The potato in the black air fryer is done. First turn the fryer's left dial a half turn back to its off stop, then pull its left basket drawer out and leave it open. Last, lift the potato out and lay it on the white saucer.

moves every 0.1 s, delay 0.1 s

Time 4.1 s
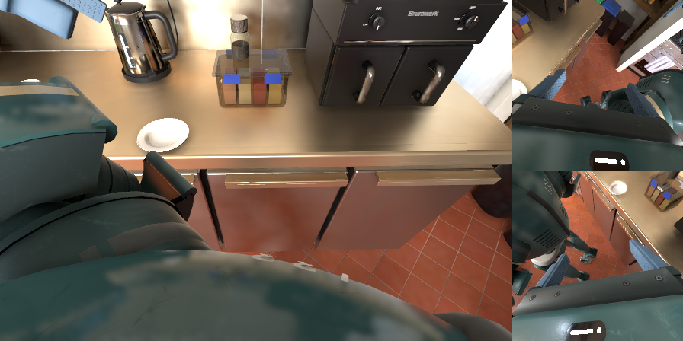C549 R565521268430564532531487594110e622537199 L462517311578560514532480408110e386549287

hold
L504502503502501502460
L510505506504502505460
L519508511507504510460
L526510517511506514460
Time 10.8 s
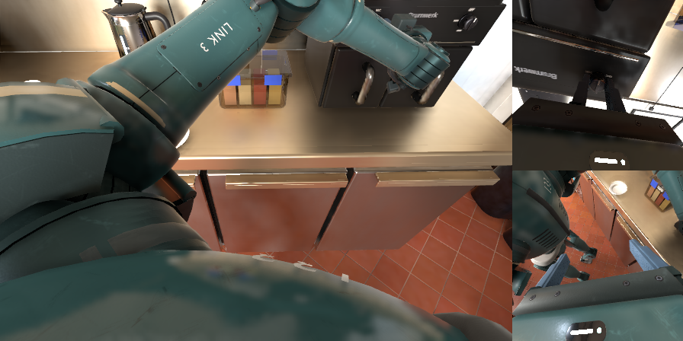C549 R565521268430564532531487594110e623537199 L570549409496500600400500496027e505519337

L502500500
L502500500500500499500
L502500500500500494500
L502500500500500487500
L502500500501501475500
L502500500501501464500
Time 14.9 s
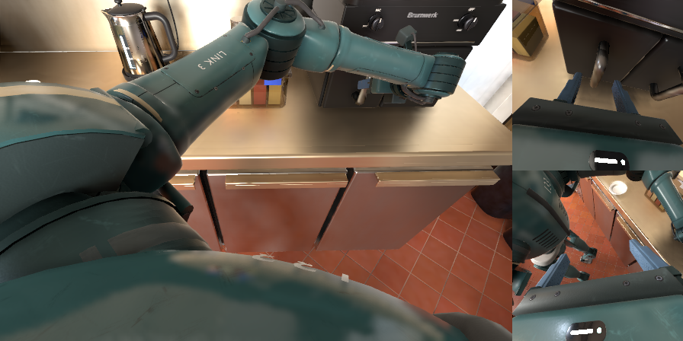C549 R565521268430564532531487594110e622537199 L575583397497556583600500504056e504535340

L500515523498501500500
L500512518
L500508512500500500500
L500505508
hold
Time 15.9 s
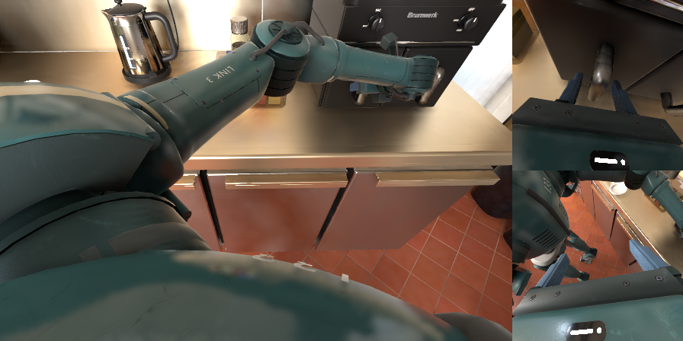C549 R565521268430564532531487594110e622537199 L574589405497558582600500504044e506540339

L499500500500500500460
L500500498500500500465
L500500494
L500500486
L500500477
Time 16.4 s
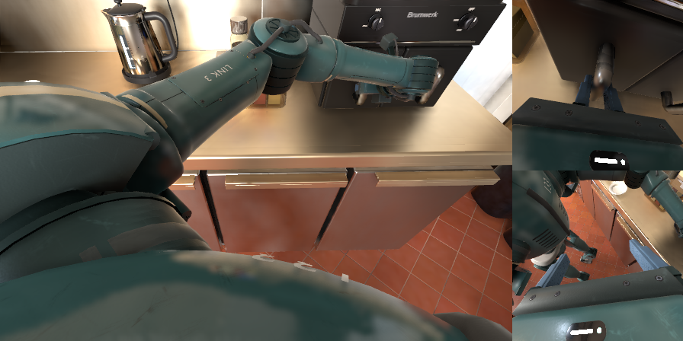C549 R565521268430564531531487594110e622537199 L574588403497557582600500504022e505539340

L500500466
L500500459
L500500453
L500500451
L501500449e507494495
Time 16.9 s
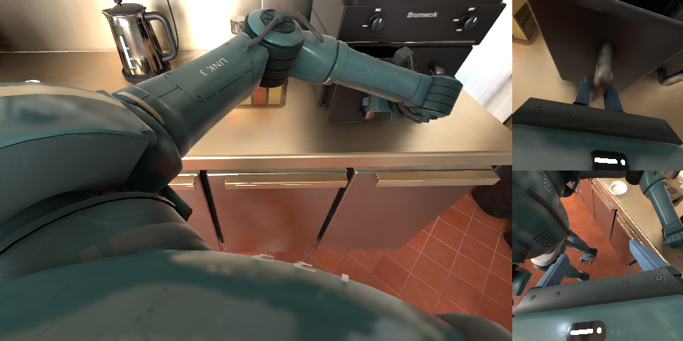C549 R565521268430564531531487594110e622537199 L575588382497557582600500503022e504537340

L500500450
L501500451
L500500454
L500500462
L500500471
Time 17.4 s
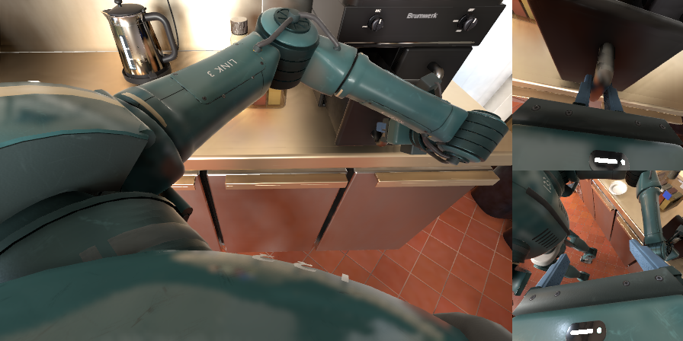C549 R565522268430564531531487594110e622537199 L576589358497557582600500504022e509536337

L500500481
L500500488
hold
hold
hold
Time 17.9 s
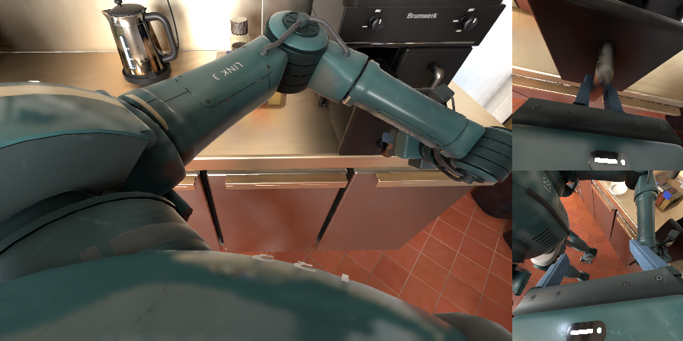C549 R565522268430564532531487594110e622537199 L576589352497557582600500504022e511536335

L500500499500500500540
L500500499500500500540
L500500499500500500540
L500500500500500501540
L500500500500500500540
L500500500500500500533
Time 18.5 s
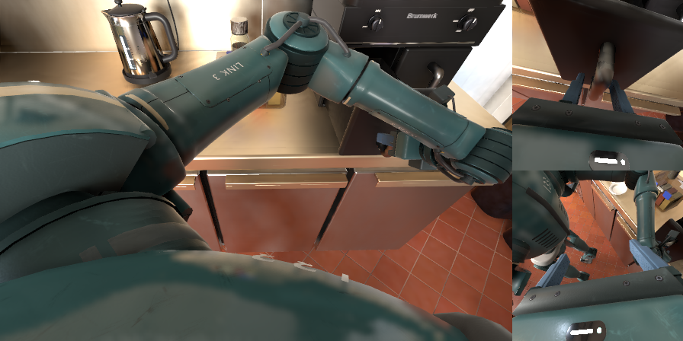C549 R565522268430564532531487594110e622537199 L576589352497557582600500504056e511536335

hold
hold
hold
hold
L500497500499500500500
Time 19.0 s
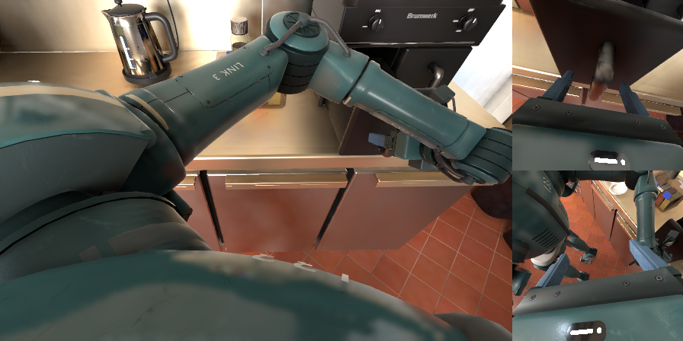C549 R565522268430564532531487594110e622537199 L576589352497557582600500504084e511536335

L500492499
L500482497497499499500e499485500
L501471494496499498500e498474499
L500461494494498497500e495470500
L499455496492496496500e491466500
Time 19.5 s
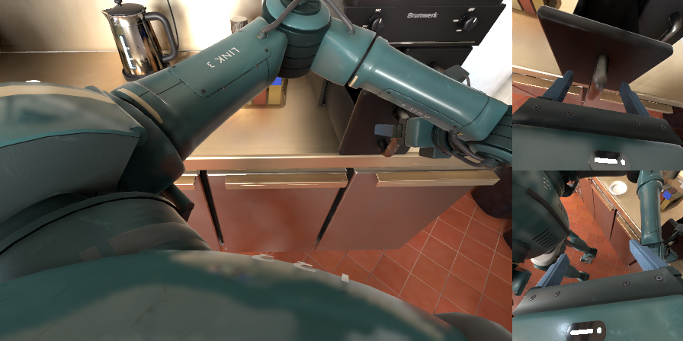C549 R565522268430564532531487594110e622537199 L576577350497562578600498505084e510527335

L499454502491494493500e489466500
L499455508491492490500e486473502
L497462515490490488500
L496470521488487487500
L496480524486484487500
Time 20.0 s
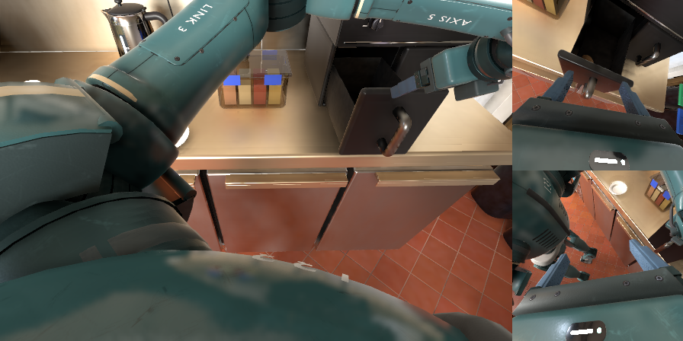C549 R565521268430564532531487594110e623537199 L575556355499576565596482523084e503515337

L497488525485483487500
L497495525484482488500
L497498526484481489500
L497500527485481490500
L497502529487479490500
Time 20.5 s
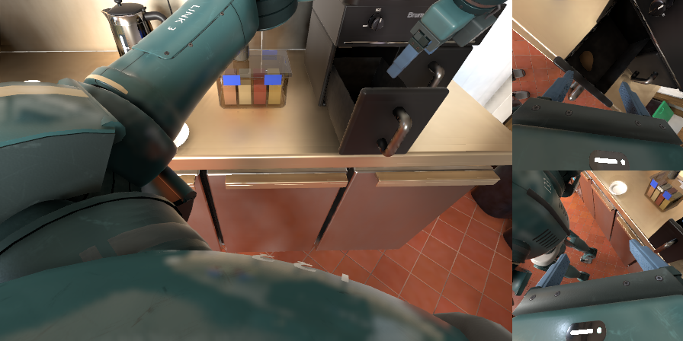C549 R565521268430564532531487594110e622537199 L573553369498591541577475558084e500517339

L497506530489478491500
L498511530490477492500
L499519526492478493500
L499528521494478494500
L500535514495480495500
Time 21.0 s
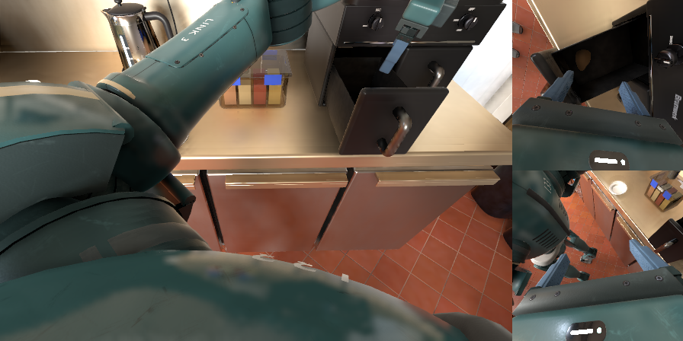C549 R565521268430564532531487594110e622537199 L572561383499597524544479587084e506522337

L500538508497483495500
L501533504498487496500
L500524502499491498500
L500513500499495499500
hold
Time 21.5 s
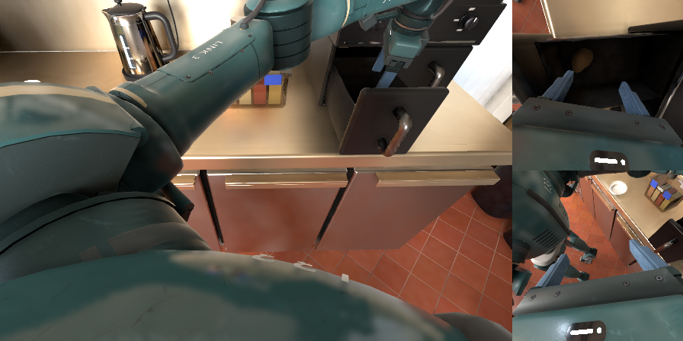C549 R565521268430564532531487594110e622537199 L572575385499598520523481595084e506530338

hold
hold
hold
L500504500499500499504
L500509499497500497500
L500518498494500494500
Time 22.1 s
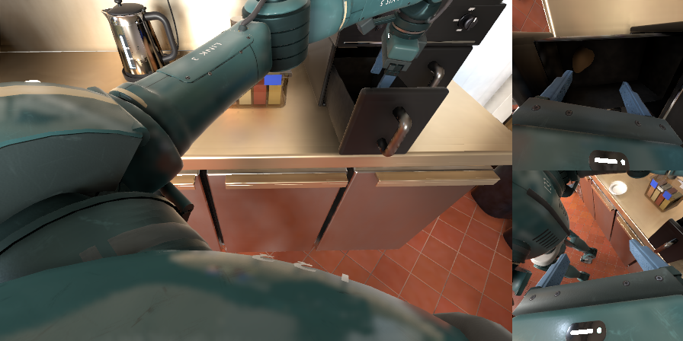C549 R565521268430564532531487594110e622537199 L572577385501598518522482596088e505531339

L500525497491500492500
L499531496490500493500
L499534496491500494500
L499533495493500497500
L497531496495500499500
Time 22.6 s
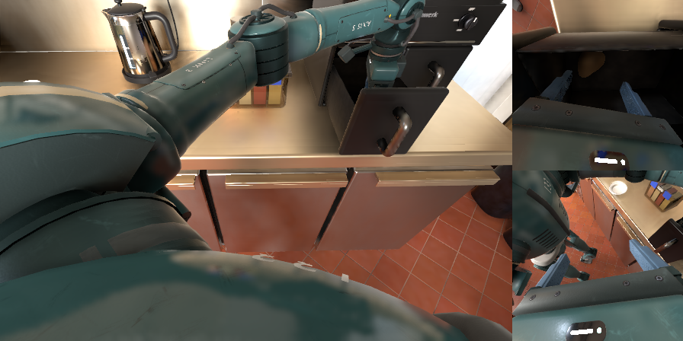C549 R565521268430564532531487594110e623537199 L571593383512599503520495598088e500540343

L498527497497500501500
L498524498498500502500
L499519498
L498515499500500501500
L499510500500500501500
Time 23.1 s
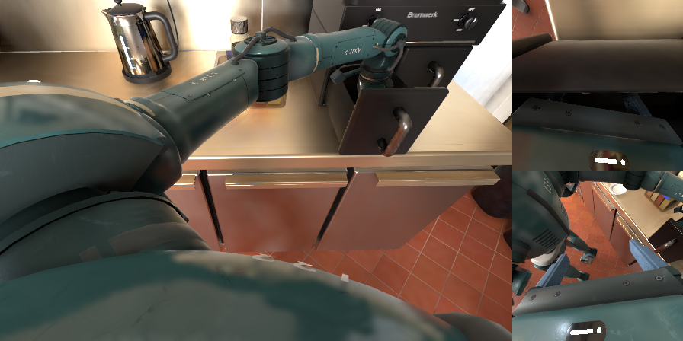C549 R565521268430564532531487594110e622537199 L570604381510600500521498598088e501546342

L499507500
hold
hold
L500500500
hold
L500500500500500500494
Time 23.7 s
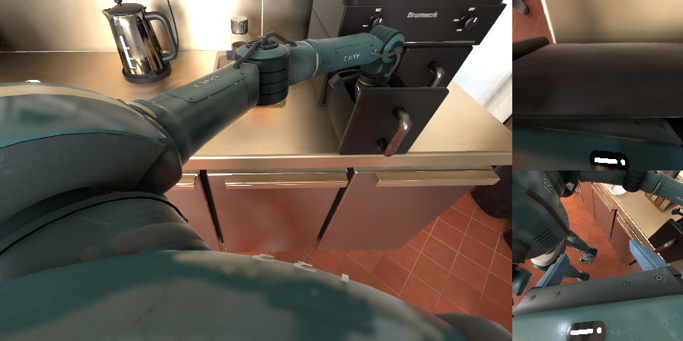C549 R565521268430564532531487594110e622537199 L570606382509600500521499598088e501546342

hold
L500500500500500500494
hold
L500500500500500500494
hold
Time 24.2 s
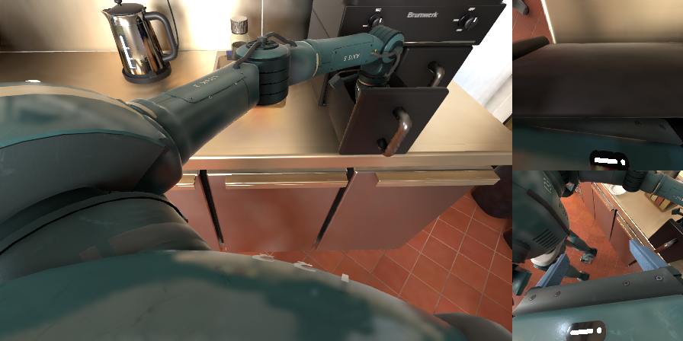C549 R565521268430564532531487594110e622537199 L570606382509600500521499598071e501546342

L500500500500500500494
hold
L500500500500500500494
hold
L500500500500500500494
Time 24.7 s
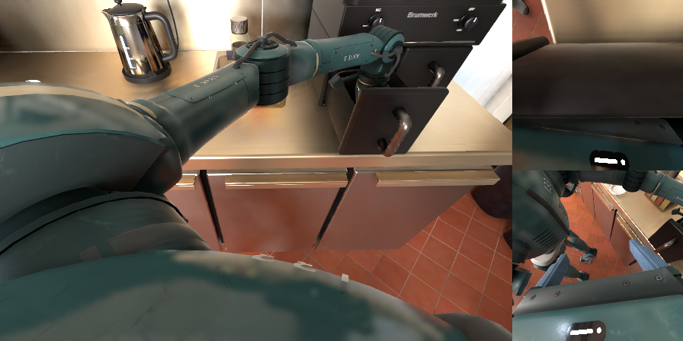C549 R565521268430564532531487594110e622537199 L570606381509600500521499598059e501546342

hold
hold
L500500500500500500504
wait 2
L501496500
L501490500
L501480501501500498500
L501470502502500497500
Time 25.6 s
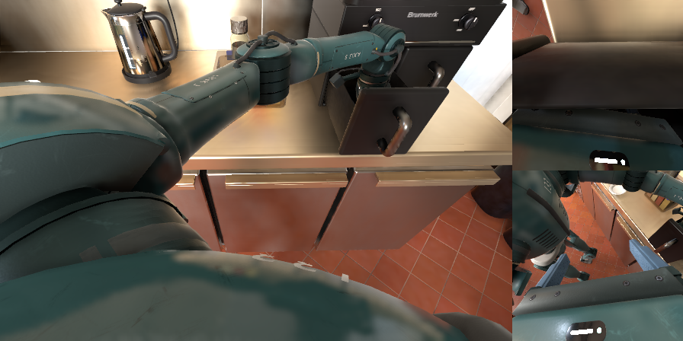C549 R565521268430564532531487594110e622537199 L570604381509600500521499598058e500545342

L501459502503500496500
L500452501504500495500
L497449501506500494500
L493449501508500494500
L483458501508501496500
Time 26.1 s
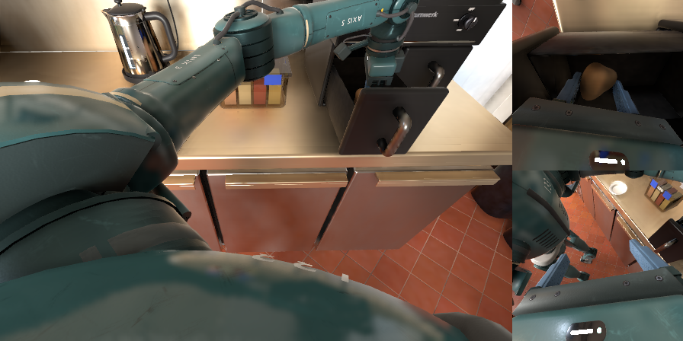C549 R565521268430564532531487594110e622537199 L570581382518598508520488597058e490535347

L473468500507501498500
L461481500507501499500
L452492499506500500500
L446500500505500500500
L444503499504499501500
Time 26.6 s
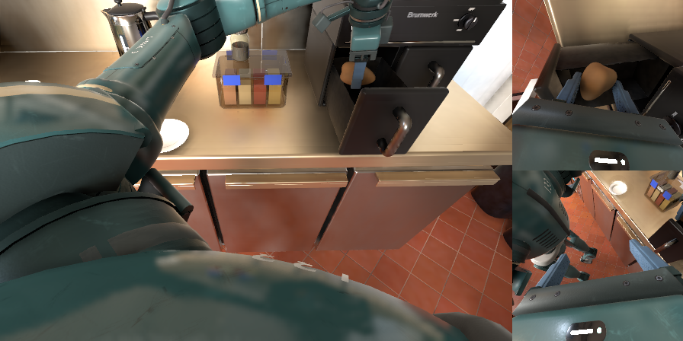C549 R565521268430564532531487594110e622537199 L552569382521595521520475595058e465533353

L444506499503498502500
L443508499502498502500
L444510499501498501500
L444511498500497501500
L444511498500496502500
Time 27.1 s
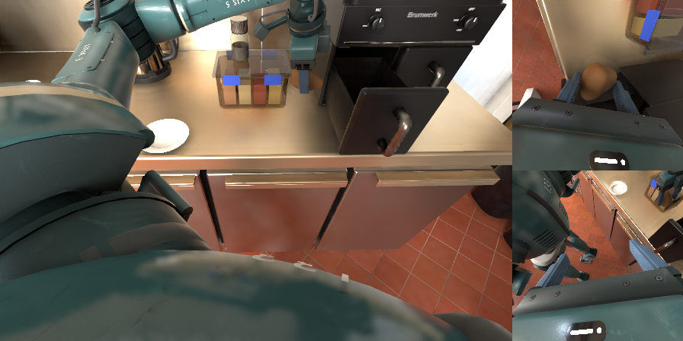C549 R565521268430564531531487594110e622537199 L523572382519594527518470594058e437536349

L444510498500496502500
L444510499500496502500
L444511499500496501500
L445512498498494500500
L446513498497491499500
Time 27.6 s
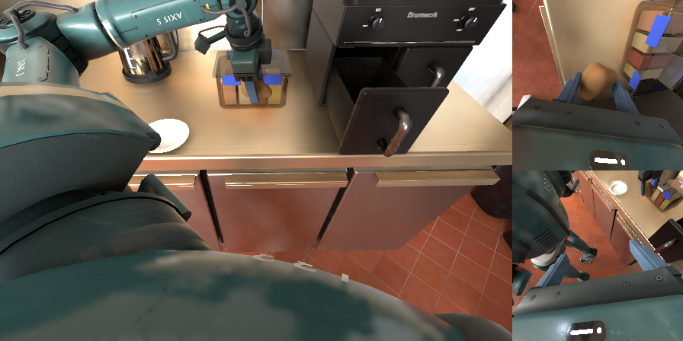C549 R565521268430564531531487594110e622537199 L493578381515595529511470595058e413537336

L446514497495488497500
L447516497493486496500
Re501500500 L447517497491484495500e471500465
L448517497491483494500e474501466
L448517497491483494500e477500466
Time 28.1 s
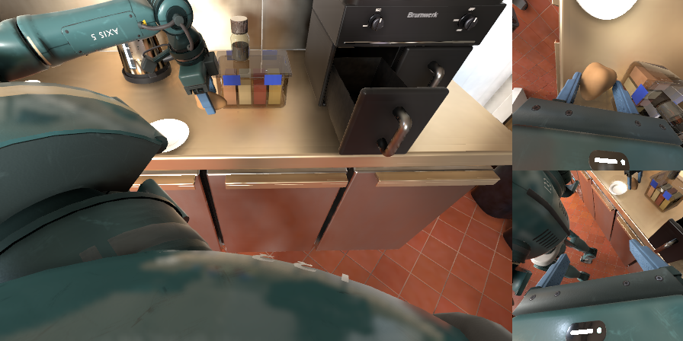C549 R565521268430564532531487594110e623537199 L468585379515596522490479597058e399537322

L449517497492484494500e482500470
L452520497492486495500e486501474
L456522497493487496500
L465523498495490498500
L472521499496493498500
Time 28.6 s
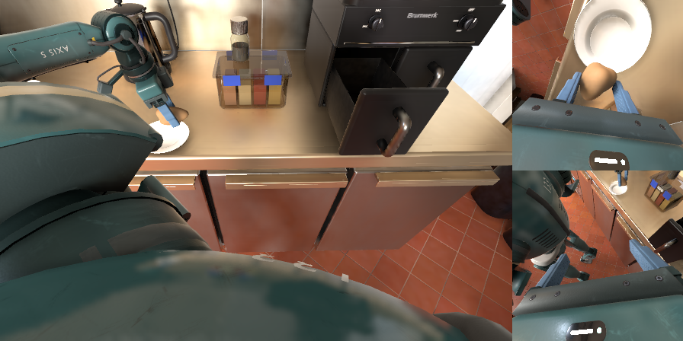C549 R565521268430564532531487594110e623537198 L440597377521597513460496592058e390537305

L482516499497495499500
L489511499
L495505499499499500500
L498501500
hold
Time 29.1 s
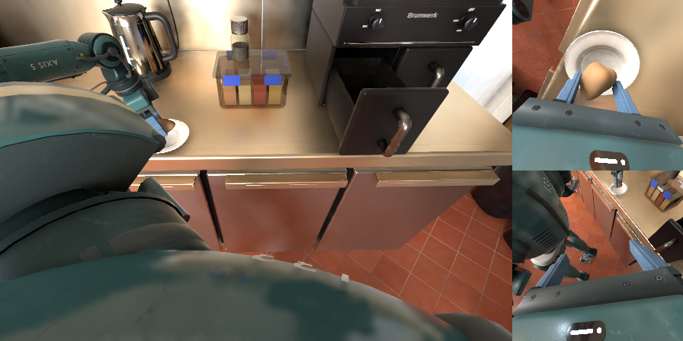C549 R565521268430564532531487594110e622537199 L433603377521597510455500589058e389537304

hold
hold
L501502501
L501505502
L501510503
L501512504
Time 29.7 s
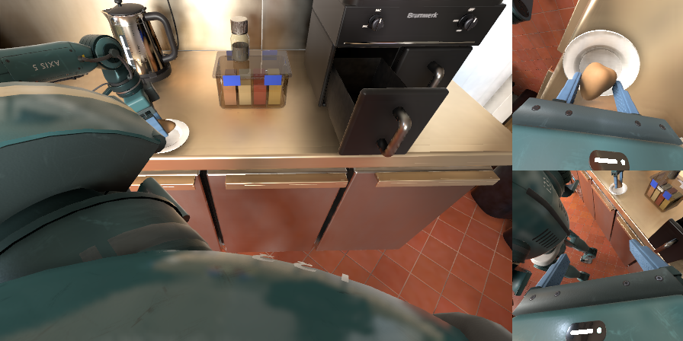C549 R565521268430564532531487594110e623537199 L433605378521597510455500589058e390537305

L501513503
L501511502
L501508501e500504502
L500504501
L500503500
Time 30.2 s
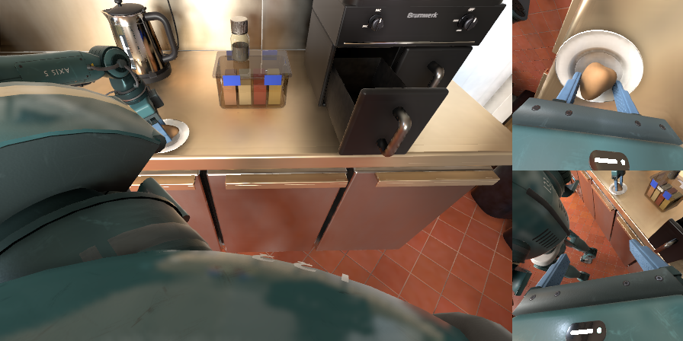C549 R565521268430564532531487594110e622537199 L433609379521597511455500589058e391538307

hold
hold
L500502500500500500518
L500501500
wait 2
L500497500
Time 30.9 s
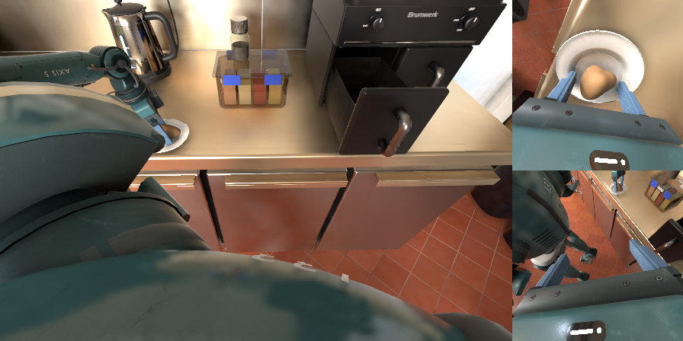C549 R565521268430564531531487594110e623537199 L434610379521597511455500589076e391538307

L500494500
L499487499
L498480499
L497472499
L495465498
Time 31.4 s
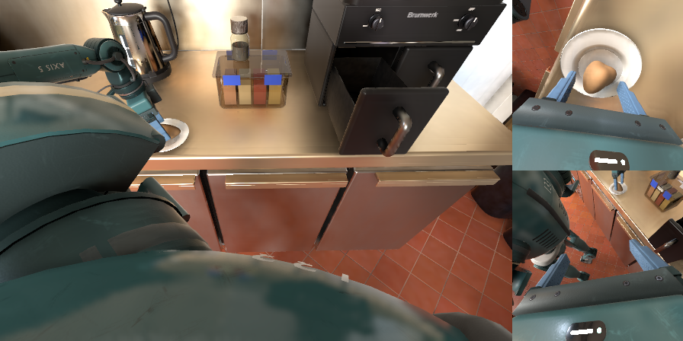C549 R565521268430564532531487594110e622537199 L433603378521597511455500589076e390537305

L493459497e496501491
L492457496e496503493
L493460497
L494466497
L495476498
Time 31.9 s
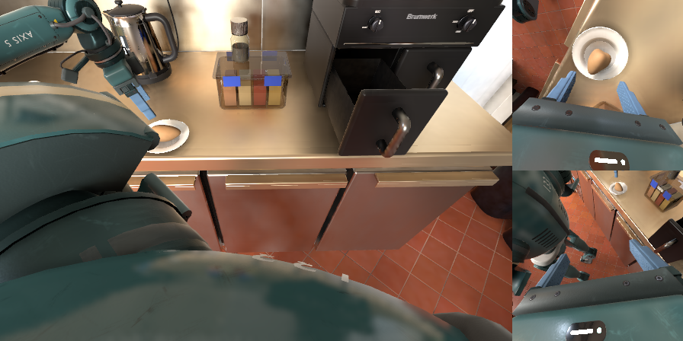C549 R565522268430564532531487594110e623537198 L430583377522597511454500589076e389538302

L497484499
L499493500
L500498500
hold
hold
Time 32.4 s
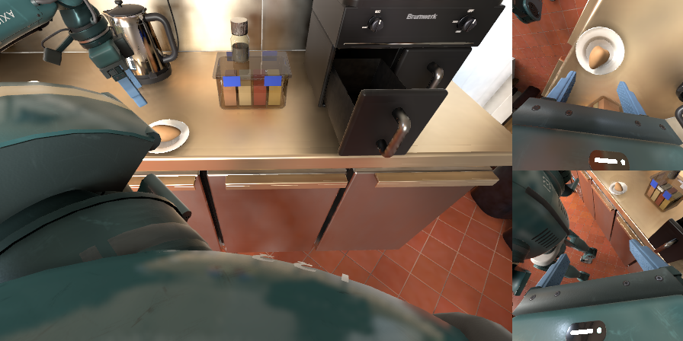C549 R565522268430564532531487594110e622537198 L429577376522597510455501589076e389537302

hold
L500500500
hold
hold
hold
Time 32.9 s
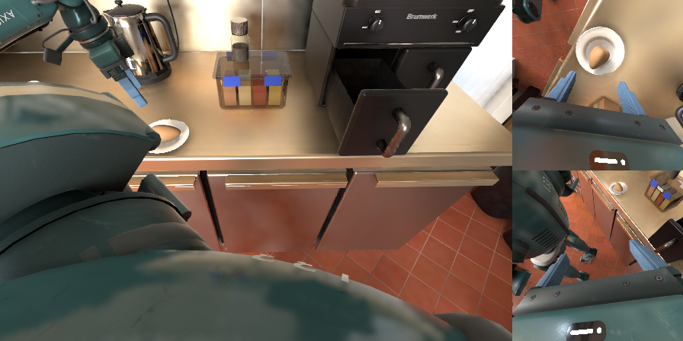C549 R565522268430564532531487594110e623537198 L429577376522597510455501589076e389537302

hold
hold
hold
hold
hold
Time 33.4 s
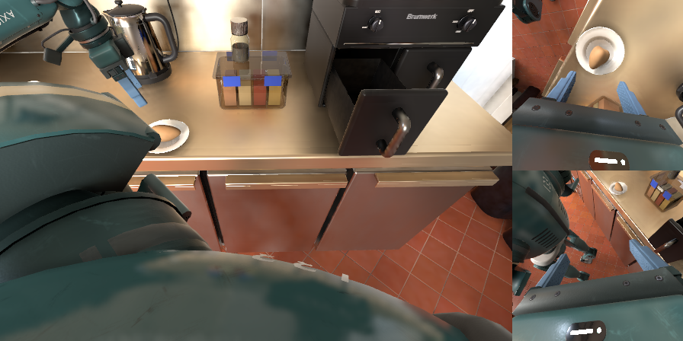C549 R565522268430564532531487594110e623537198 L429577376522597510455501589076e389537302

done
